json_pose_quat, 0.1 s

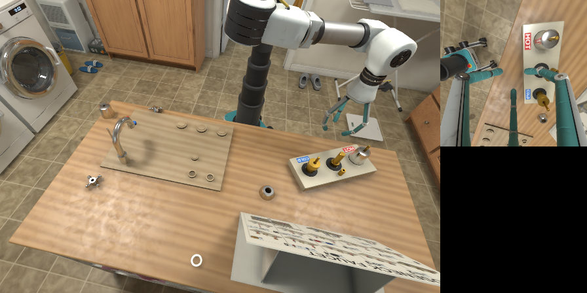R 557 -80 129, 0 0 -100, 68 -74 0, 57, tips 0 -35 199, 30 18 199, -30 17 199. Base. Camera 797 -714 698, -50 32 -81, 48 88 5
{"arm": {"position": [0.557, -0.080, 0.129], "rotation": [0.002, -0.932, -0.364, 0.002], "gripper": 0.057, "thumb": [0.000, -0.035, 0.199], "index": [0.030, 0.018, 0.199], "middle": [-0.030, 0.017, 0.199]}, "base": [0.000, 0.000, 0.000]}

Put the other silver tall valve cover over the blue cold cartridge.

{"arm": {"position": [0.555, -0.075, 0.131], "rotation": [-0.001, -0.931, -0.364, 0.001], "gripper": 0.058}, "base": [-0.033, 0.027, -0.091]}
